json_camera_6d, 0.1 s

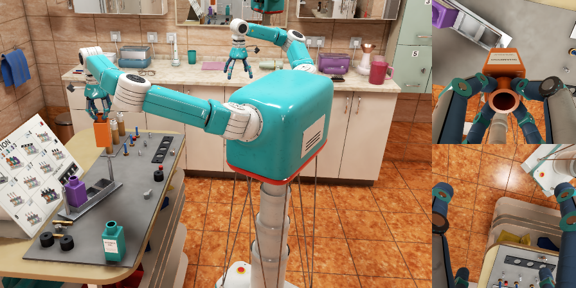R 104 -335 1812, 0 89 46, -59 37 -72, 126, tips 0 -73 123, 72 0 123, 0 72 123, -72 0 123. L -423 -105 1394, 0 89 46, -76 -30 58, 23, tips 0 18 122, 18 0 122, 0 -19 122, -19 0 123. Base. Camera 868, 0 -88 -47
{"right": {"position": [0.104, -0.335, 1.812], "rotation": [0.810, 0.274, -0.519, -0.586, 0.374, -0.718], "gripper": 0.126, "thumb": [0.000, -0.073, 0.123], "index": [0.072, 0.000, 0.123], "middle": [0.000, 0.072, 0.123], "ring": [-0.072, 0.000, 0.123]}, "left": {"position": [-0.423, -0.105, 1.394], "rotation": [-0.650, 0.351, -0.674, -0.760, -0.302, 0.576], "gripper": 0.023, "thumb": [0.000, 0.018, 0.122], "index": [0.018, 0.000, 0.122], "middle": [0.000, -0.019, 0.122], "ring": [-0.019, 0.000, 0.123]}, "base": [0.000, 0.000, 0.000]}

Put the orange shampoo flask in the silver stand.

{"right": {"position": [0.104, -0.335, 1.812], "rotation": [0.810, 0.274, -0.518, -0.586, 0.374, -0.718], "gripper": 0.126, "thumb": [0.000, -0.073, 0.123], "index": [0.072, 0.000, 0.123], "middle": [0.000, 0.072, 0.123], "ring": [-0.072, 0.000, 0.123]}, "left": {"position": [-0.432, -0.092, 1.359], "rotation": [-0.911, 0.189, -0.368, -0.413, -0.421, 0.807], "gripper": 0.009, "thumb": [0.000, -0.004, 0.109], "index": [-0.014, 0.000, 0.100], "middle": [0.000, 0.014, 0.100], "ring": [0.015, 0.000, 0.100]}, "base": [0.000, 0.000, 0.000]}
